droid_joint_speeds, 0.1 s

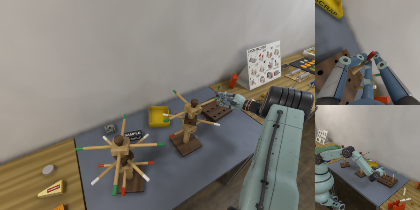R joints 63 62 71 -86 -81 102, 480 -484 165, 93 30 -19, 36 -77 52, 17, tips 0 -9 146, 14 16 156, -15 12 156. Torso joints 273. Base. Head -29 42. Camera 46 170 730, 65 -35 -67, -48 -88 0

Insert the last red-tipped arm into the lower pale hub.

[0.10, -0.13, 0.14, -0.47, -0.18, -0.52, 0.99, 0.000, 0.000, 0.000, 0.000, 0.000, 0.000, 0.000, 0.000, 0.000, 0.000, 0.000, 0.000, 0.00, 0.00, 0.00]
